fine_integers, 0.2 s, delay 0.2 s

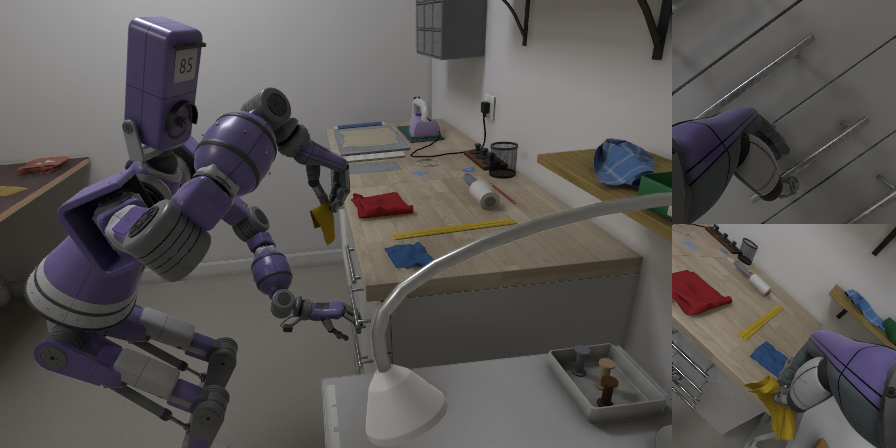R 507 -208 1033, 0 -1 -100, 98 19 0, 0, tips 14 40 124, 21 50 125, 5 48 126, -13 47 121. L 539 57 508, 55 -6 -83, -83 9 -56, 33, tips 15 -25 124, 21 -72 125, 4 -73 125, -12 -73 121. Base. Camera 485 -1078 1368, 3 91 -40, 99 -7 -8
50670,-20816,103260,19928,24222,-41,0,1410,3951,12412,2148,4990,12528,453,4769,12561,-1255,4717,12148,53932,5730,50824,-17951,19951,-6100,3267,1520,-2491,12386,2076,-7231,12509,413,-7284,12523,-1236,-7331,12120,0,0,0

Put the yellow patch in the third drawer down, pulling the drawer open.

50672,-20811,103259,19922,24230,-39,0,1943,7261,10712,1869,3055,11630,504,3765,12014,-1254,4750,12146,55120,5715,48846,-17957,19957,-6087,3568,1514,-2132,12409,2078,-7158,12510,412,-7231,12525,-1237,-7290,12121,11,9,0
